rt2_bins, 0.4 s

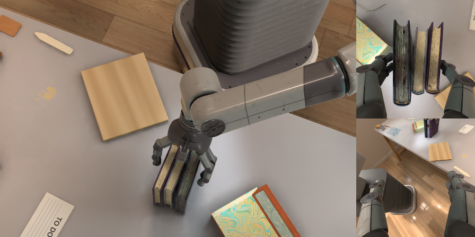R 432 -59 303, -13 77 -62, 99 3 -17, 126, tips 0 -75 146, 12 74 147, -12 74 147. L 538 586 123, 29 30 -91, 72 -69 0, 90, tips 0 57 146, 12 -50 147, -12 -50 147. Camera 714 915 1369, -16 -33 -93, -92 40 2

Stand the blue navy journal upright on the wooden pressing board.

0 128 128 128 128 128 128 0 128 128 128 128 128 128 128 128 128 130 130 120 128 128 128 130 128 119 128 128 139 128 128 139 128
